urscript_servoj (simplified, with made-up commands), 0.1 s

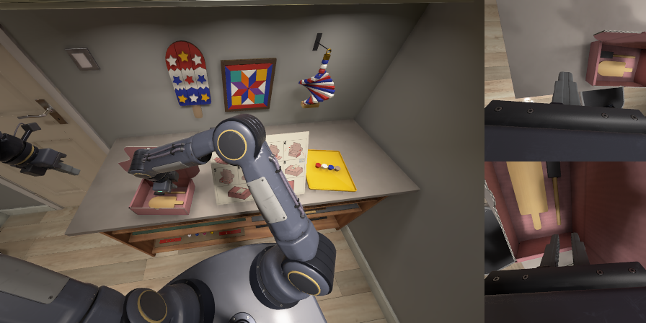R joints -38 58 13 77 -47 62 -1, 480 135 122, 29 -9 -95, 91 -28 30, 18. L joints 28 30 9 59 -7 77 -40, 550 435 241, 20 -21 -96, -31 -94 14, 0. Torso joints 491. Base. Head -18 50. Camera 47 -21 700, 61 -20 -77, -31 -95 0
right: servoj([-0.6630, 1.0055, 0.2304, 1.3477, -0.8253, 1.0847, -0.0190])
right: rq_move(213)
left: servoj([0.4881, 0.5253, 0.1518, 1.0352, -0.1265, 1.3472, -0.6895])
left: rq_move(255)
set_torso([0.491])
set_base([0.000, 0.000, 0.0000])
set_head([-0.3153, 0.8722])

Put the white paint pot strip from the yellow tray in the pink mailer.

right: servoj([-0.5706, 0.8316, 0.2706, 1.6114, -0.8162, 1.0245, -0.0180])
right: rq_move(155)
set_base([0.000, 0.000, 0.0002])
set_head([-0.3142, 0.8721])
